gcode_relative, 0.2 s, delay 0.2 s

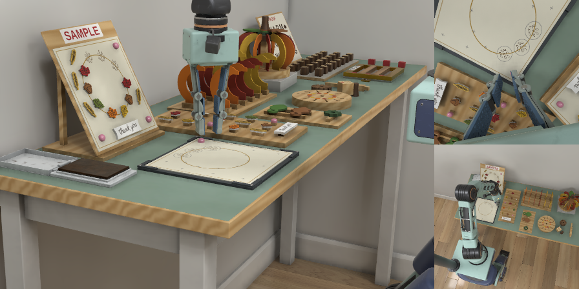R 510 9 45, 1 0 -100, 70 71 0, 22. Base. Camera -104 1221 401, 42 -86 -28, -90 -45 2

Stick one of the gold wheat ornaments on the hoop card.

G91 G1 X21.8 Y-10.3 Z8.9 A0.0 B-0.1 C7.2 S22.4
